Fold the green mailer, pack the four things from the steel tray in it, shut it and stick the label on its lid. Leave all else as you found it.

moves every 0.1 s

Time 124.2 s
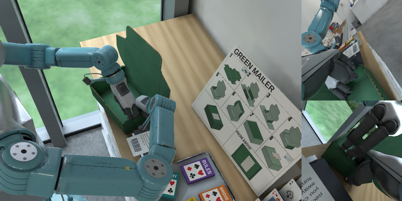C552 R495762438508599512445495583027t515526625i521568625m505568626e499698345 L479748431507600500438505578010t515465624i521441625m504441625e398720474

hold
R501499500 L497495504i500495502
R501497500 L493483509501499501500t500504500i500491502m500496500
R500495500 L487479522499496501500t500506500m500494500
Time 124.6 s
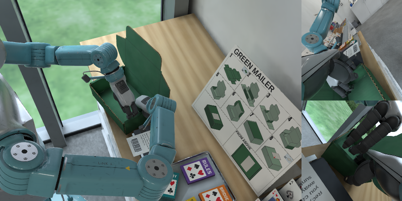C552 R495761438508599512445495583027t515526625i521568625m505568626e499698345 L478745432506600500437504578013t515466624i522436627m504440625e398719476

R499492500 L480484535497492502500t500503500i500501499m500497500
R500480501 L475489543495490503500t501506500i500498499m500494500
R500467501 L474490545495489504500t501502500i500501499m500498500
R500462499e506479496 L474491545494488504500t500508500i500494499m500493500
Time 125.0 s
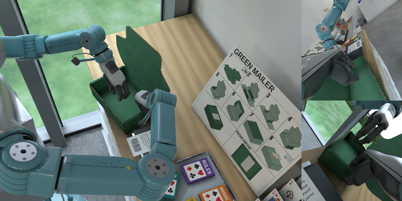C552 R495753438508599512445495583027t515526625i521568625m505568626e501694344 L468739449503600495427506568023t515472624i521433626m504434625e387718486

R502463496t500498499i500501500m499502499 L474492545492487504500m500494500
R507470489500501500500t500493499i500507500m499507499 L474494546491486504500
R511479480500502499500t500498500i500501500m500502500 L474494547491486504500
R517485473499503499500t500494500i500505500m500506500 L474494546491486504500
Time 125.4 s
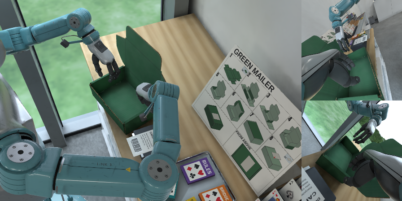C552 R498740434510599512446495584036t515522624i521572625m504572625e502687338 L457736468500599483415509551034t515478624i521429625m504428625e372717493

R520490469499503500500t500497500m500502500 L473494546491486504500
R521493468499504500500t500492500i500509500m500508500 L473495546491486504500
R522495467499504499500t500498500i500502500m500501500 L476495545490485504500
R523496468499504499500t500494500i500506500m500506500e496492473 L484496539489484503500
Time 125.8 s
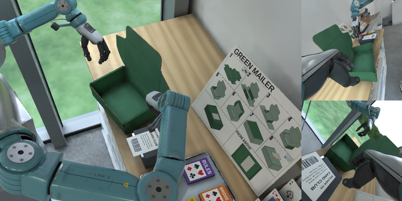C552 R507736420511599510451497587046t515516624i521578625m504577625e501685326 L446733487500595469405510530034t515478624i521429625m504428625e358715498

R525498469500504499500t500491500i500509500m500509500e496493476 L493498532487483502500
R527501471500504499500t500485500i500515500m500515500 L501500526485482501500
R527505472499503499500t500483500i500517500m500517500 L506501522483481499500
R526508473499503500500t500487500 L510502520483481498500
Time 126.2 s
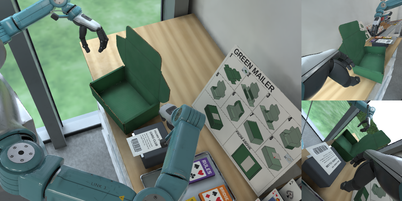C552 R518737407513599509455497589073t515504625i521591626m504591625e499683317 L446732498510586450401513502034t515478624i521429625m504428625e355716497

R525511473499504499500 L512503518483481499500
R525516474499504499500 L513503517483480499500
R524518475499504499500 L513503517483480498500
R524521476499504499500 L512503517483480498500
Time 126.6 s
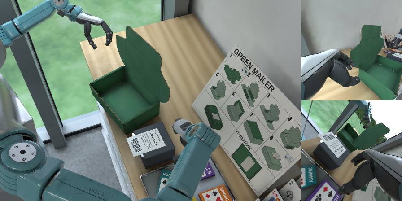C552 R528743396514599508460499592086t515496624i521597625m504597625e497685312 L452733505528571435405511471034t515478624i521429625m504428625e355719495

R523522476500504499500 L512502516483480498500
R523523476500504499500e498504497 L512503515483480499500
R521521478499504499500e498503498 L511503515484481499500
R513513486e499501499 L507503509490488499500
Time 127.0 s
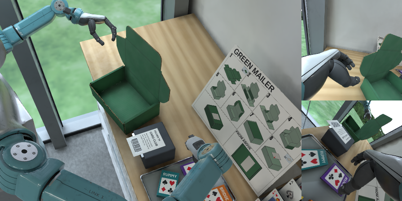C552 R538752386516599506466500594086t515496624i521597625m504597625e496687310 L457733512549553430418502443035t515478624i521429625m504428625e355722492

R505505495e500501500 L503501503496496499500
hold
hold
R501515498
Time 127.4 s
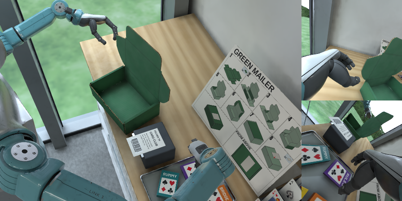C552 R539753385516599506466500594086t515496624i521597625m504597625e496687310 L458733513552550430420500440034t515478624i521429625m504428625e355723491

R503529496 L500500500
R502531497
R501524499
R500513500
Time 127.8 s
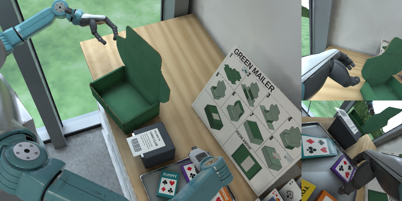C552 R540765383516599506466500594086t515496624i521597625m504597625e496692313 L458733513552550430420500440034t515478624i521429625m504428625e355723491

R500505499
hold
Rt500503500i500497500m500497500
Rt500505500i500495500m500495500
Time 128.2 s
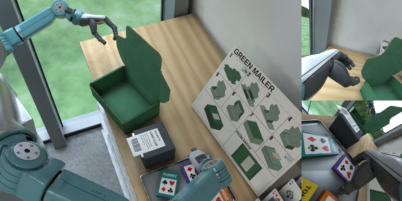C552 R540766383516599506466500594086t515496624i521597625m504597625e496693313 L458733513552550430420500440034t515478624i521429625m504428625e355723491

hold
Rt500505500i500495500m500495500
Rt500505500i500495500m500495500
Ri500495500m500495500
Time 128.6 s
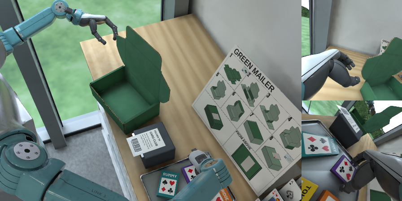C552 R540766383516599506466500594073t515503624i521591625m504591625e496693313 L458733513552550430420500440034t515478624i521429625m504428625e355723491

Rt500504500i500495500m500495500
Rt500504500i500495500m500495500
Rt500499500i500499500m500495500
Rt500507500i500496500m500498500
Rt501521499i500488500m500495499
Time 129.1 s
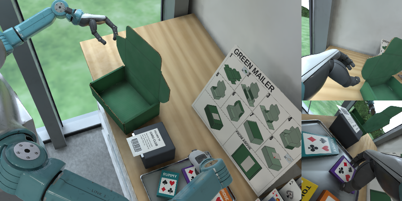C552 R540766383516599506466500594068t515504624i521587625m504586626e496693313 L458733513552550430420500440034t515478624i521429625m504428625e355723491

Rt502535495i499480498m500491498
Rt502536494i499478497m500489498
R500496500t502536494i499476497m500487498
R499478501500499500500
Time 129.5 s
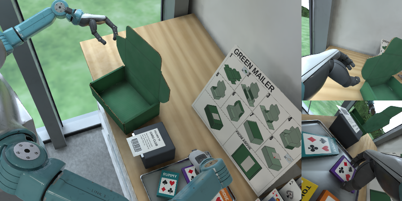C552 R540766383516599506466500594064t515507624i521586625m504586625e496693313 L458733513552550430420500440034t515478624i521429625m504428625e355723491

R498458502i500476497
R495449505501498500500t504536491i500475495m501486498
R489452508500497500500e501481493
R480464516500496500500e501484496
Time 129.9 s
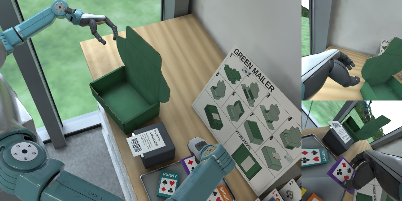C552 R537746385516598506463500593054t514512625i522581625m505581625e496685309 L458733513552550430420500440034t515478624i521429625m504428625e355723491

R471477523500496500500
R464488528500495501500
R460494531500495501500
R458498532500496500500
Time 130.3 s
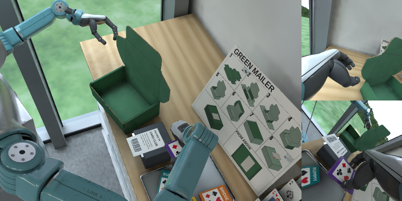C552 R523740396516599507457500590053t514512625i523580625m505579625e497683310 L458733513552550430420500440034t515478624i521429625m504428625e355723491

R457499533500496500500
R458499534501496501500t501516494i499487497m500488498e507501519
R502500499500500500500t497482508i500510505m499502503e500500500
Rt497484508i500507505m499500503
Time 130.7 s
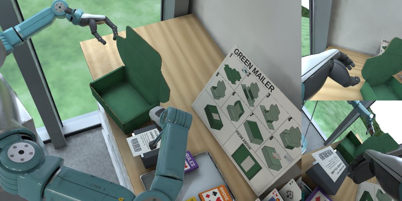C552 R509739408515598508453500588000t518548617i521557621m505564622e499684314 L458733513552550430420500440034t515478624i521429625m504428625e355723491

Rt498487506i500504503m499500502
Rt500499502i500497501
Rt500504501i500494500m500495500
Rt500504500i500495500m500496500
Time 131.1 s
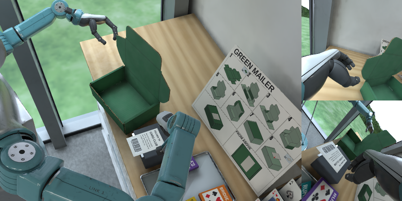C552 R514739403516598507455501589013t515534624i521561626m504564625e498684313 L458733513552550430420500440034t515478624i521429625m504428625e355723491

Rt500505500i500494500m500496501
Rt500505500i500494500m500495500
Ri500494500m500495500
Rt500505500i500494500m500494500
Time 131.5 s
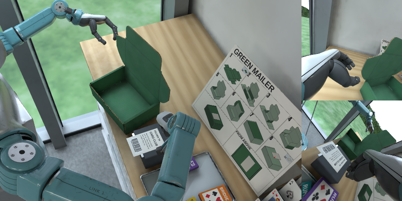C552 R515739403516598507455501589002t515540625i521554626m504558625e498684313 L458733513552550430420500440034t515478624i521429625m504428625e355723491

R504501497t500493500i500507500m500503500
R511502493499501500500t500487500i500513501m500510500
R517503490497502500500t500496499i500505499m500502499
R520503489497501500500t500495500i500505499m500504500
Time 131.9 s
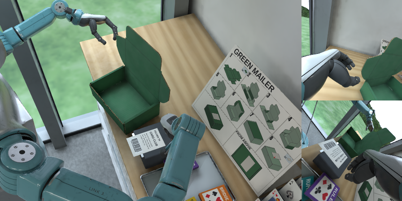C552 R519740400516599505456503590016t515532625i521562626m504563625e498684312 L458733513552550430420500440034t515478624i521429625m504428625e355723491

R520503489497501500500m501500500
R519504489497501500500t500492500i500508500m500507500
R519504489497501500500t500496500i500504500m500503500
R519506490497501500500t500492500i500508500m500507500
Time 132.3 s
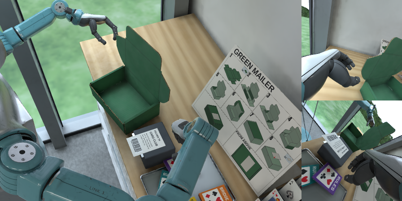C552 R527742396516599501457506590023t515528625i521566625m504566625e498684314 L458733513552550430420500440034t515478624i521429625m504428625e355723491

R515513492498501500500t500489500i500510500m500511500
R508524495499501500500t500484500i500515500m500516500
R503532497t500482500i500517500m500518500
R500536498t500481500i500518500m500518500
